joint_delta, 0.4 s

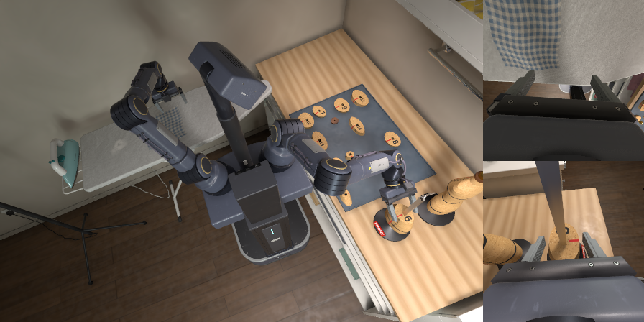R joints 6 -62 -95 109 -120 75 -59, -363 -486 163, -76 -2 -64, -2 100 0, 73. L joints -16 17 -10 96 -18 70 13, 441 221 302, 0 0 -100, 0 -100 0, 110. Torso joints 527. Base. Camera -507 -2 1260, 48 1 -87, -31 -93 -19

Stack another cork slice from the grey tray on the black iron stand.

R500508505516505509513500 B500500500
